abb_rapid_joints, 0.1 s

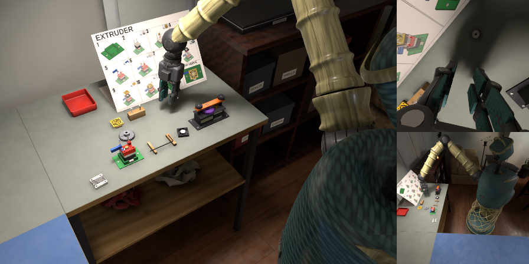R joints 151 38 -14 103 -27 -38 -89, 663 -576 61, 10 10 -99, -97 22 -8, 30. Torso joints 557. Base. Camera 293 447 895, 17 -71 -68, -97 -26 2
MoveAbsJ [151.4,37.9,-14.2,102.9,-27.1,-37.7,-89.0], vmax, fine, tool0;
g_MoveTo 30.0;
Set_torso [557.4];
Set_base [0.0,0.0,0.0];

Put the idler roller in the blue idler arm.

MoveAbsJ [150.1,40.6,-13.2,99.9,-26.1,-42.4,-92.6], vmax, fine, tool0;
Set_base [0.2,0.0,0.0];
